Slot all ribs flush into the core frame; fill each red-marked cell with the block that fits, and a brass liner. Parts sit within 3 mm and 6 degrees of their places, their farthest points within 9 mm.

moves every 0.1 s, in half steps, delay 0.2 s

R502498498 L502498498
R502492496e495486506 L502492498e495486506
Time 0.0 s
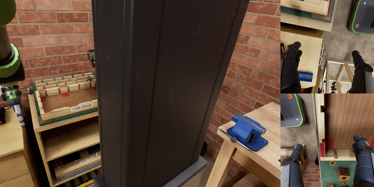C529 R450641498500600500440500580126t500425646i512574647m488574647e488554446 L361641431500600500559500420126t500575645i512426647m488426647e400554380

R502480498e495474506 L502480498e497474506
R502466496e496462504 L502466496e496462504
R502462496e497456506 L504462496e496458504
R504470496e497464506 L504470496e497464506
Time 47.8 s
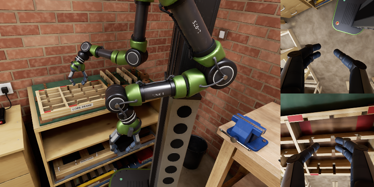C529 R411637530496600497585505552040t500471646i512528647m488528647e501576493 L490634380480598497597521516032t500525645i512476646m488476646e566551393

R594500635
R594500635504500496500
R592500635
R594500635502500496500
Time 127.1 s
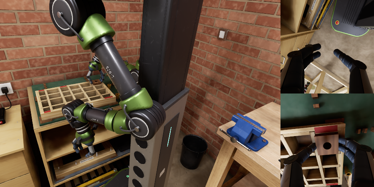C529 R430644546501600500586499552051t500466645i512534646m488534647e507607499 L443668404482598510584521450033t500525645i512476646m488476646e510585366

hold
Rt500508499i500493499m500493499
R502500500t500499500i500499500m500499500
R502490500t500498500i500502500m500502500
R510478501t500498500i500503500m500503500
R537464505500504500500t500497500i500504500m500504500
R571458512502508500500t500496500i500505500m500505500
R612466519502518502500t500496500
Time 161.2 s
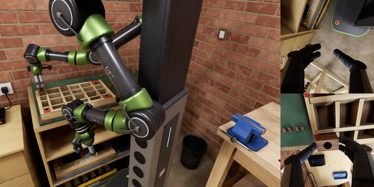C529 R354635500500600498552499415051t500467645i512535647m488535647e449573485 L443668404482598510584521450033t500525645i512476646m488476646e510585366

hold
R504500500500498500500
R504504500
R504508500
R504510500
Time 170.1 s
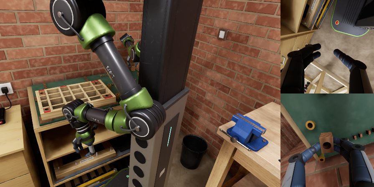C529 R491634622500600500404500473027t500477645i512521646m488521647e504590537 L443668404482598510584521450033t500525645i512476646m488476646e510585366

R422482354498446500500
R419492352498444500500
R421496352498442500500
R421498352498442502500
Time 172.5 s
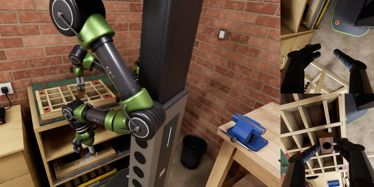C529 R414630484501600499549499413027t500477645i512521646m488521647e500607480 L443668404482598510584521450033t500525645i512476646m488476646e510585366

R481530465498496502500
hold
hold
hold
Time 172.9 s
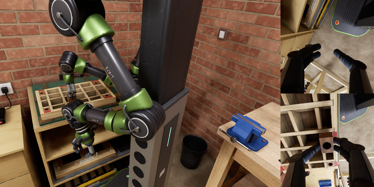C529 R409634476501600499552498415027t500477645i512521646m488521647e497606478 L443668404482598510584521450033t500525645i512476646m488476646e510585366

hold
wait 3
R502500502
hold
hold
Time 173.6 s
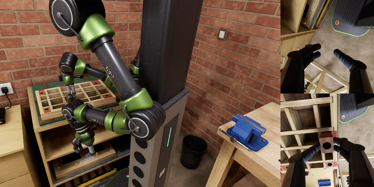C529 R409635476501600498552498415027t500477645i512521646m488521647e498606478 L443668404482598510584521450033t500525645i512476646m488476646e510585366

R502500500
R502502500502500500500
R502506498
R502508498
R502510500
R502512500
R502512502
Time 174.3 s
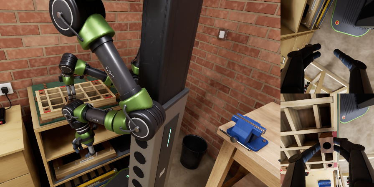C529 R409636475501600499552499415027t500477645i512521646m488521647e498606478 L443668404482598510584521450033t500525645i512476646m488476646e510585366

R502512500
R502512500
R502512500
R502512500
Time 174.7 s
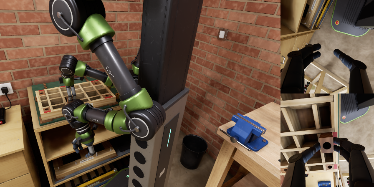C529 R409638475501600499552499415027t500477645i512521646m488521647e498606478 L443668404482598510584521450033t500525645i512476646m488476646e510585366

R502512502
R502512502
R502512502
R500512500
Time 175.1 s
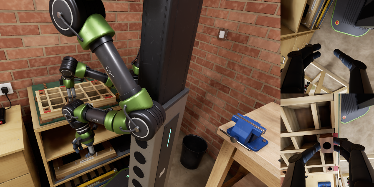C529 R409640475501600499552499415027t500477645i512521646m488521647e499606478 L443668404482598510584521450033t500525645i512476646m488476646e510585366

R500512500
R502512500
R502512500
R502510500
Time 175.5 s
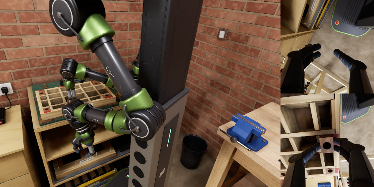C529 R409643475501600499552499415027t500477645i512521646m488521647e499606478 L443668404482598510584521450033t500525645i512476646m488476646e510585366

hold
hold
R502502500
hold
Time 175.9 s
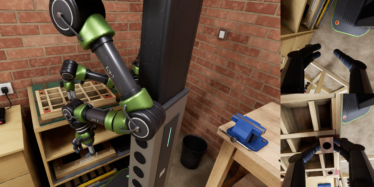C529 R409644475501600499552499415027t500477645i512521646m488521647e500606478 L443668404482598510584521450033t500525645i512476646m488476646e510585366

hold
Rt500508498i500493498m500493498
R502498500t500501500i500499500m500499500
R502488502t500498500i500502500m500502500
R509478507t500497500i500503500m500503500
R526464526500502500500t500497500i500504500m500504500
R552460548t500492500i500509500m500509500
R582466573502504500500t500484500i500516500m500516500
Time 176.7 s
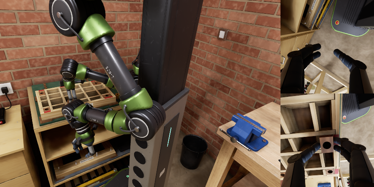C529 R410641476501600499552499415033t500474645i512524647m488524647e500607479 L443668404482598510584521450033t500525645i512476646m488476646e510585366

R604478592502506498500t500477501i500522500m500522500
R617488605502506498500i500519500m500519500
R621494608502508496500t500490500
R624498610504508496500
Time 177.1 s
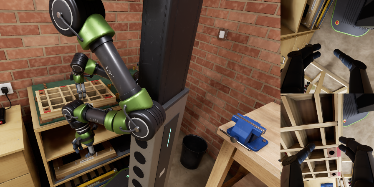C529 R424637490501600500550499413074t500453646i512544647m488544647e513609483 L443668404482598511584521450033t500525645i512476646m488476646e510585366

R624498610504508496500
R624500610504506496500
R622500610504506498500
R622500610504508496500
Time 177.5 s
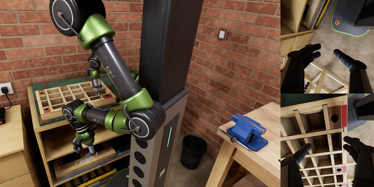C529 R446637510503600501546499411083t500450646i512549647m488549647e531609483 L443668404482598510584521450033t500525645i512476646m488476646e510585366

R622498610504508496500
R621500608504508496500
R621502608504508498500
R617508605504506498500
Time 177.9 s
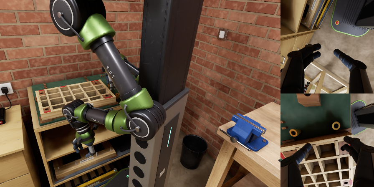C529 R466637528505600501542499409083t500450646i512549647m488549647e543607475 L443668404482598510584521450033t500525645i512476646m488476646e510585366

R608516597504504498500
R580530574
R550540548504502498500
R524534524
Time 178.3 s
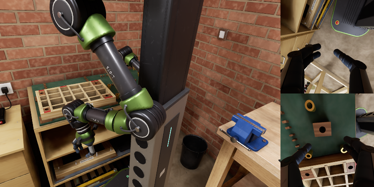C529 R482639542506600502540500408083t500450646i512550647m488549647e543606464 L443668404482598510584521450033t500525645i512476646m488476646e510585366

hold
hold
R500502500500500500500
hold
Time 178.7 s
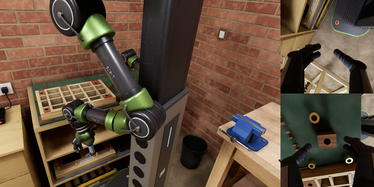C529 R484643544506600503540500408083t500450646i512550647m488549647e542605462 L443668404482598510584521450033t500525645i512476646m488476646e510585366

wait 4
R498500500
hold
hold
R498510498t500505500i500496500m500496500
R500522498
R500530498i500496500m500496500
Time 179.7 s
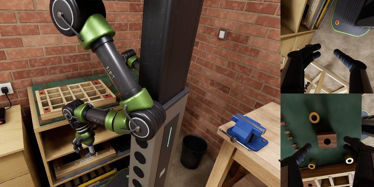C529 R484643544506600503540500408081t500450646i512549647m488549647e542605462 L443668404482598510584521450033t500525645i512476646m488476646e510585366

R500530500500502500500t500505500i500496500m500496500
R500526500t500505500i500496500m500496500
R500520500t500505500i500495500m500495500
R500514500t500505500i500495500m500495500
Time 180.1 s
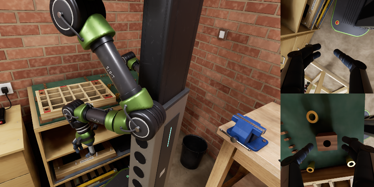C529 R484648544506600503539500408069t500458646i512543647m488543647e543605462 L443668404482598510584521450033t500525645i512476646m488476646e510585366

Rt500505500i500495500m500495500
Rt500505500i500495500m500495500
Rt500505500i500495500m500495500
Rt500505500i500495500m500495500
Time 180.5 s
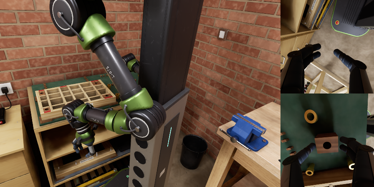C529 R484650544506600503539500408059t500463646i512539647m488539647e543605462 L443668404482598510584521450033t500525645i512476646m488476646e510585366

Rt500500499i500495500m500495500
Rt500501500i500499500m500499500
Rt500508499i500495499m500495499
Rt500515497i500491498m500491498
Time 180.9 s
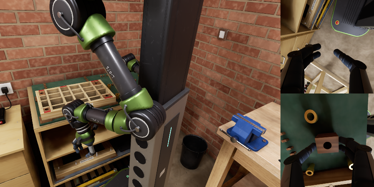C529 R484650544506600503539500408054t500464646i512535647m488535647e543605462 L443668404482598510584521450033t500525645i512476646m488476646e510585366

R500498500t500519495i500487497m500487497
R500486500t500517496
R498468498t500517496i500486497m500486497
R492438499
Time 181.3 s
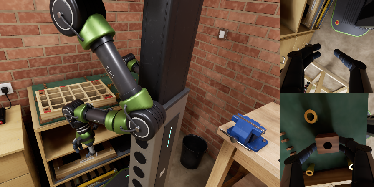C529 R484649544506600503539500408051t500467645i512535647m488535647e543605462 L443668404482598510584521450033t500525645i512476646m488476646e510585366

R479414494500498500500
R447404486
R412410477498496500500
R377436468498494500500
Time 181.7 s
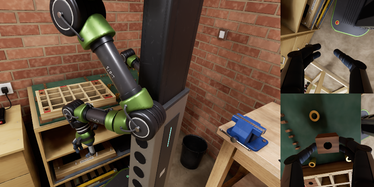C529 R479636543506600503540500408051t500467645i512535647m488535647e541606465 L443668404482598510584521450033t500525645i512476646m488476646e510585366

R358462464498494500500
R348482461498492500500
R344492459
R342496457498492500500
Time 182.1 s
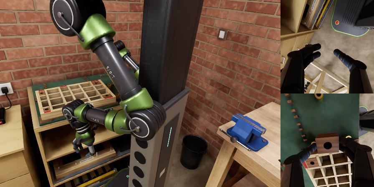C529 R460630538506600503542500409051t500467645i512535647m488535647e531609479 L443668404482598510584521450033t500525645i512476646m488476646e510585366

R342498457
R344498457500492500500
R344498457500492502500
R344498457500492502500
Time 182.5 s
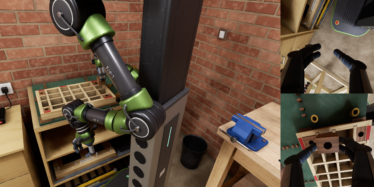C529 R435629532507600502546499411051t500467645i512535647m488535647e513609488 L443668404482598510584521450033t500525645i512476646m488476646e510585366

R344498459498494502500
R346498459498494502500
R346498459498494502500
R352504460498494502500
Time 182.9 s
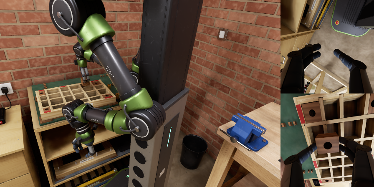C529 R406630524507600502550499413051t500467645i512535647m488535647e493604491 L443668404482598510584521450033t500525645i512476646m488476646e510585366

R364510463500494502500
R399524472
R434532481
R469528491
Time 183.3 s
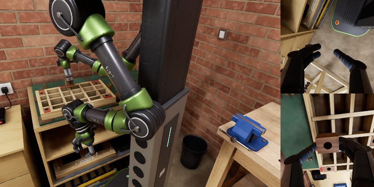C529 R385632519507600502552499415051t500467645i512535647m488535647e475596491 L443668404482598510584521450033t500525645i512476646m488476646e510585366

R490516497
hold
hold
R502500500
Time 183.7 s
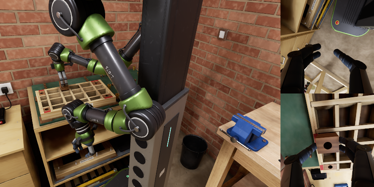C529 R382635518506600503552499415051t500467645i512535647m488535647e473594490 L443668404482598510584521450033t500525645i512476646m488476646e510585366

hold
R502500500
hold
R502504502498500500500
R502506502
R502510500
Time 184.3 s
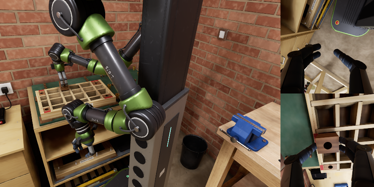C529 R382636518506600502552499415051t500467645i512535647m488535647e473594490 L443668404482598510584521450033t500525645i512476646m488476646e510585366

R502510500
R504512500
R502512500
R502514500
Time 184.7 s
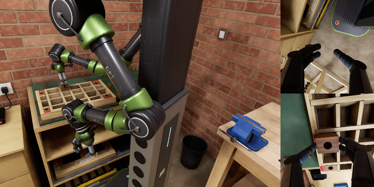C529 R382637518506600502552498415051t500467645i512535647m488535647e473594491 L443668404482598510584521450033t500525645i512476646m488476646e510585366

R502516498
R500492500
R502486500
hold
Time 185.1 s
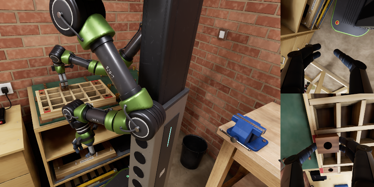C529 R382639518506600502552498415051t500467645i512535647m488535646e473595491 L443668404482598510584521450033t500525645i512476646m488476646e510585366

hold
hold
hold
R502496500
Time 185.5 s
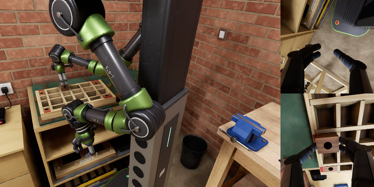C529 R382638518506600502552498415051t500467645i512535647m488535646e473594491 L443668404482598510584521450033t500525645i512476646m488476646e510585366

R502494500
R502492498
R502490498
R502488500
R502488500
hold
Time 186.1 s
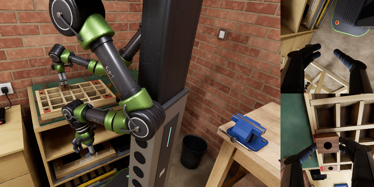C529 R382636518506600502552498415051t500467645i512535647m488535646e473594491 L443668404482598510584521450033t500525645i512476646m488476646e510585366

R504492500
hold
hold
hold
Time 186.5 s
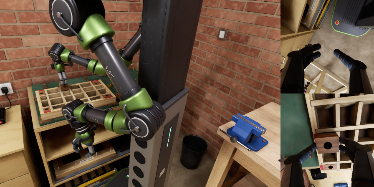C529 R382635518506600502552498415051t500467645i512535647m488535646e473594491 L443668404482598510584521450033t500525645i512476646m488476646e510585366

R502498500
hold
hold
R504498500
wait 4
R504498500502500498500
R506500500
R504504498
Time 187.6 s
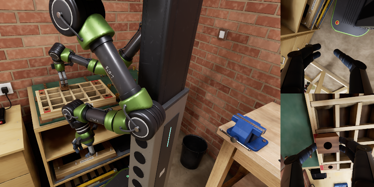C529 R383635518506600502552498415051t500467645i512535647m488535646e473594491 L443668404482598510584521450033t500525645i512476646m488476646e510585366

R504508498
R502510498
R504512500
R502512500
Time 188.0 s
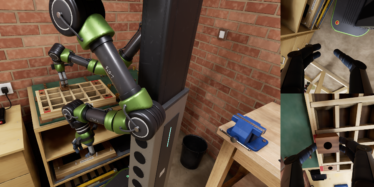C529 R383636518507600502552498415051t500467645i512535647m488535646e473594490 L443668404482598510584521450033t500525645i512476646m488476646e510585366

R504512500
R504512500
R502512500
R502512500
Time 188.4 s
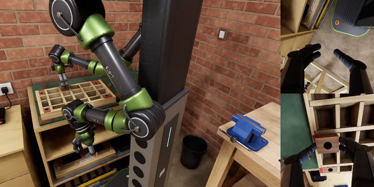C529 R383639518507600502552498415051t500467645i512535647m488535646e473594490 L443668404482598510584521450033t500525645i512476646m488476646e510585366

R502512500
R504510500
R504510500
R502510500
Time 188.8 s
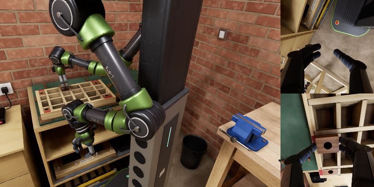C529 R383641518507600502552498415051t500467645i512535647m488535646e473595490 L443668404482598510584521450033t500525645i512476646m488476646e510585366

R502512500
R502512500
R502512500
hold
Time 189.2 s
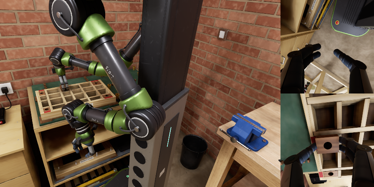C529 R383643518507600502552498415051t500467645i512535647m488535646e473595490 L443668404482598510584521450033t500525645i512476646m488476646e510585366

hold
hold
Rt500512498i500489498m500489498
R504498500t500504500i500496500m500496500
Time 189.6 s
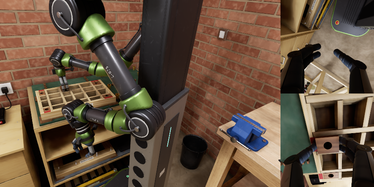C529 R383644518507600502552498415051t500467645i512535647m488535646e473595490 L443668404482598510584521450033t500525645i512476646m488476646e510585366

R506488501t500499500i500501500m500501500
R513478509t500498500i500502500m500502500
R531470534t500497500i500503500m500503500
R555470564500504500500t500497500i500504500m500504500
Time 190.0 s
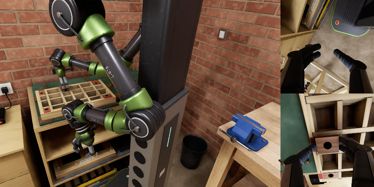C529 R384642519507600502552498415055t500464645i512537647m488537646e474595490 L443668404482598510584521450033t500525645i512476646m488476646e510585366

R580478594500510500500t500495500
R598486614500518502500
R607492626500524502500t500497500
R611496629500530502500t500498500
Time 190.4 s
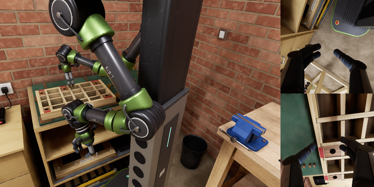C529 R396639533507600502547498412063t500460645i512540647m488540646e481599494 L443668404482598510584521450033t500525645i512476646m488476646e510585366

R613498629500532502500
R613498629500534502500
R613498629500534502500
R613500629502534500500
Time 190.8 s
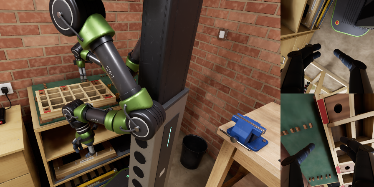C529 R411639552505600500533499406064t500459645i512540647m488540646e490602499 L443668404482598510584521450033t500525645i512476646m488476646e510585366

R611500629502534500500
R611498629502534502500
R611498629502534502500
R613498629502534502500
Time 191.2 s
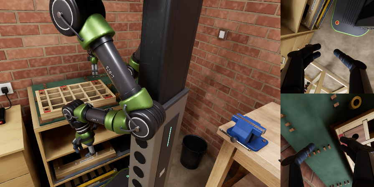C529 R431639576504600499512499401064t500459645i512540647m488540646e496603505 L443668404482598510584521450033t500525645i512476646m488476646e510585366

R613498629502534502500
R611498629502534502500
R611498629502534502500
R611498629502534500500
